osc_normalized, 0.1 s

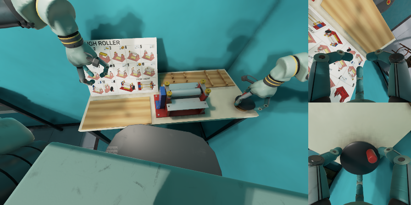R 511 -436 39, 0 0 -100, 35 -94 0, 95, tips 0 -55 147, 49 29 147, -48 28 147. L 391 327 198, 0 -1 -100, -100 -5 0, 35, tips 0 26 133, 22 -13 132, -22 -13 133. Base. Camera 96 13 514, 56 10 -82, 18 -98 0

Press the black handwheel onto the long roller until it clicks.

[0.000, 0.000, 0.000, 0.000, 0.000, 0.000, -0.09, 0.000, 0.064, -0.018, -0.074, -0.038, -0.034, 0.071, -0.037, -0.033, 0.000, 0.000, 0.000, 0.000, 0.000, 0.000, 0.50, 0.000, 0.000, 0.000, 0.000, 0.000, 0.000, 0.000, 0.000, 0.000, 0.000, 0.000, 0.000]
